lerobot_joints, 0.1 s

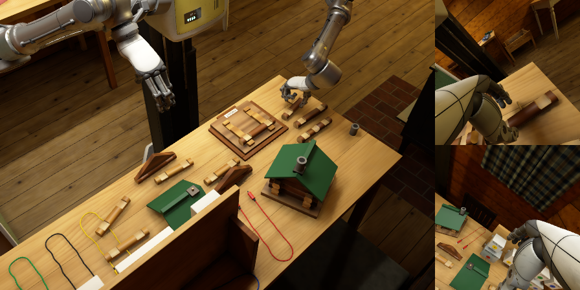R joints -6 91 42 125 -89 88 -146, 403 -393 476, 0 0 -100, 100 0 0, 104, tips 9 -10 133, 25 112 135, 7 113 135, -11 113 131. L joints 50 52 -74 112 99 -87 -106, 417 216 57, 0 0 -100, 99 14 0, 47, tips 13 -19 134, 25 -82 136, 7 -83 135, -11 -43 71. Torso joints 846. Base. Camera 1086 -797 1194, -48 43 -77, 67 74 0
{"right_j1.pos": -6.3, "right_j2.pos": 90.8, "right_j3.pos": 41.7, "right_j4.pos": 125.3, "right_j5.pos": -89.3, "right_j6.pos": 87.8, "right_j7.pos": -145.6, "right_grip.pos": 100, "right_thumb_x.pos": 8.8, "right_thumb_y.pos": -10.0, "right_thumb_z.pos": 133.1, "right_index_x.pos": 24.9, "right_index_y.pos": 112.2, "right_index_z.pos": 134.9, "right_middle_x.pos": 6.5, "right_middle_y.pos": 112.7, "right_middle_z.pos": 135.3, "right_ring_x.pos": -11.4, "right_ring_y.pos": 113.1, "right_ring_z.pos": 131.3, "left_j1.pos": 50.1, "left_j2.pos": 52.2, "left_j3.pos": -73.7, "left_j4.pos": 112.4, "left_j5.pos": 99.1, "left_j6.pos": -86.7, "left_j7.pos": -105.8, "left_grip.pos": 46, "left_thumb_x.pos": 13.4, "left_thumb_y.pos": -19.0, "left_thumb_z.pos": 133.7, "left_index_x.pos": 25.3, "left_index_y.pos": -81.9, "left_index_z.pos": 135.6, "left_middle_x.pos": 6.6, "left_middle_y.pos": -83.0, "left_middle_z.pos": 135.2, "left_ring_x.pos": -10.7, "left_ring_y.pos": -43.4, "left_ring_z.pos": 71.0, "t1.pos": 846.1, "forward.pos": 0.0, "left.pos": 0.0, "turn_left.pos": 0.0}

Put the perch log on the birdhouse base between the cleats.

{"right_j1.pos": -6.3, "right_j2.pos": 90.8, "right_j3.pos": 41.7, "right_j4.pos": 125.3, "right_j5.pos": -89.3, "right_j6.pos": 87.8, "right_j7.pos": -145.6, "right_grip.pos": 100, "right_thumb_x.pos": 8.8, "right_thumb_y.pos": -9.9, "right_thumb_z.pos": 133.1, "right_index_x.pos": 24.9, "right_index_y.pos": 112.2, "right_index_z.pos": 134.9, "right_middle_x.pos": 6.5, "right_middle_y.pos": 112.7, "right_middle_z.pos": 135.4, "right_ring_x.pos": -11.4, "right_ring_y.pos": 113.1, "right_ring_z.pos": 131.4, "left_j1.pos": 48.5, "left_j2.pos": 50.7, "left_j3.pos": -74.8, "left_j4.pos": 109.9, "left_j5.pos": 96.7, "left_j6.pos": -85.3, "left_j7.pos": -107.5, "left_grip.pos": 37, "left_thumb_x.pos": 14.4, "left_thumb_y.pos": -28.0, "left_thumb_z.pos": 132.7, "left_index_x.pos": 25.3, "left_index_y.pos": -76.9, "left_index_z.pos": 134.6, "left_middle_x.pos": 6.6, "left_middle_y.pos": -79.0, "left_middle_z.pos": 134.2, "left_ring_x.pos": -10.7, "left_ring_y.pos": -43.4, "left_ring_z.pos": 70.0, "t1.pos": 846.2, "forward.pos": 0.1, "left.pos": 0.0, "turn_left.pos": 0.0}
